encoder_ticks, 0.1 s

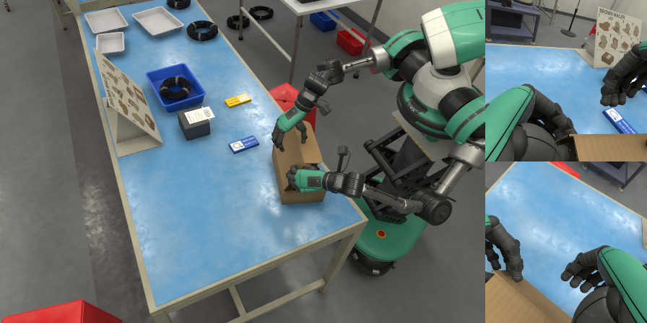R joints 89 9 -53 75 46 -97 53, 621 19 970, -17 13 -98, 98 -1 -17, 62, tips 15 6 124, 21 83 126, 4 82 126, -12 82 122, -27 83 109. L joints 48 23 -13 92 67 -68 33, 627 91 927, -8 -82 -57, -100 9 0, 2, tips 12 -36 124, 21 -50 123, 4 -56 124, -12 -61 124, -28 -54 109. Torso joints 173. Base. Camera 1022 717 1794, -20 -62 -76, -96 29 1
3056,2152,1450,2901,2574,946,2649,62,15,6,124,21,83,126,4,82,126,-12,82,122,-27,83,109,2592,2315,1897,3096,2814,1271,2425,2,12,-36,124,21,-50,123,4,-56,124,-12,-61,124,-28,-54,109,173,0,0,2048

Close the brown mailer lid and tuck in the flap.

3043,2158,1440,2911,2572,957,2656,47,15,17,124,21,79,125,4,77,125,-12,77,122,-27,79,109,2597,2316,1898,3094,2813,1268,2434,0,23,-68,108,20,-45,121,5,-50,121,-12,-50,120,-28,-55,109,172,0,0,2048
